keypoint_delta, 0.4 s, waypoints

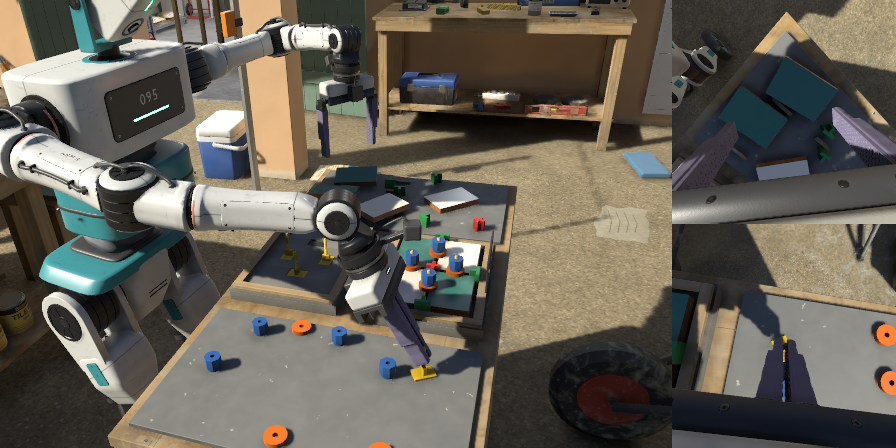R 102 611 686, 45 88 -14, -30 0 -95, 4. L 9 533 1373, 0 100 0, 83 0 56, 128. Camera 659, -2 48 88, 100 4 0

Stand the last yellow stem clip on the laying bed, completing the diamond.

R490446531494500492496501502 L500500500
